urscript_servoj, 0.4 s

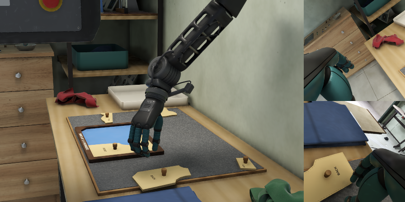R joints 29 100 -105 138 -103 36 77, 26 -312 71, 2 -4 -100, -64 77 -5, 29, tips 15 25 124, 21 69 125, 4 68 125, -12 69 122. L joints 26 -9 -37 119 -15 -115 29, 460 -4 332, 0 0 -100, -100 0 0, 96, tips 15 12 123, 21 -106 124, 4 -106 125, -13 -107 122. Torso joints 440. Base. Camera -971 -9 478, 93 -29 -25, -29 -96 1
servoj([0.4986, 1.7383, -1.8311, 2.4164, -1.8057, 0.6261, 1.3499]) # right
rq_move(178) # right
set_thumb([0.015, 0.025, 0.124]) # right
set_index([0.021, 0.069, 0.125]) # right
set_middle([0.004, 0.068, 0.125]) # right
set_ring([-0.012, 0.069, 0.122]) # right
servoj([0.4513, -0.1563, -0.6469, 2.0845, -0.2650, -2.0067, 0.5101]) # left
rq_move(0) # left
set_thumb([0.015, 0.012, 0.123]) # left
set_index([0.021, -0.106, 0.124]) # left
set_middle([0.004, -0.106, 0.125]) # left
set_ring([-0.013, -0.107, 0.122]) # left
set_torso([0.440])
set_base([0.000, 0.000, 0.0000])

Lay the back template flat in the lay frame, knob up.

servoj([0.4793, 1.8175, -1.9980, 2.3491, -1.6208, 0.4248, 1.1145]) # right
set_thumb([0.015, 0.024, 0.124]) # right
set_ring([-0.013, 0.069, 0.122]) # right
servoj([0.4513, -0.1556, -0.6475, 2.0835, -0.2657, -2.0055, 0.5104]) # left
